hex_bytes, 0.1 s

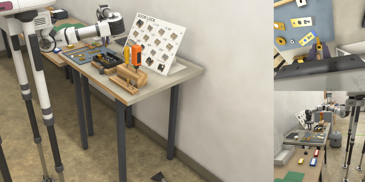R -211 728 1842, 0 100 1, 78 0 63, 19. Base. Camera 1691, 0 51 86, 100 0 0

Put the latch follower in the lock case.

6CB79D7C3800800800FEF800800800
